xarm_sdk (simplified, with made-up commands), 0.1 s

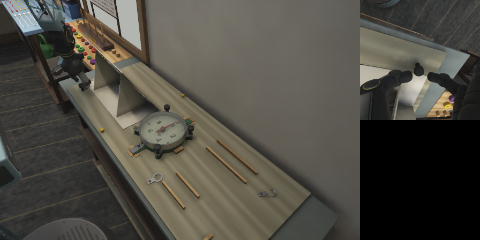R 492 477 58, 10 18 -98, -25 96 15, 32, tips 0 -29 158, 30 125 157, 0 27 160, -30 125 157. Camera 268 -574 722, 46 56 -69, 78 -63 1
arm.set_servo_cartesian([492.0, 477.1, 57.6, 171.0, 8.4, -166.7])
arm.set_gripper_position(180)
arm.move_thumb(0.0, -28.9, 157.8)
arm.move_index(30.3, 124.8, 156.8)
arm.move_middle(0.0, 26.7, 160.1)
arm.move_ring(-30.3, 124.6, 156.8)

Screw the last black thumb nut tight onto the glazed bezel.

arm.set_servo_cartesian([491.9, 477.1, 49.9, 171.0, 8.3, -165.8])
arm.move_thumb(0.0, -29.1, 157.8)
arm.move_middle(0.0, 26.6, 160.0)
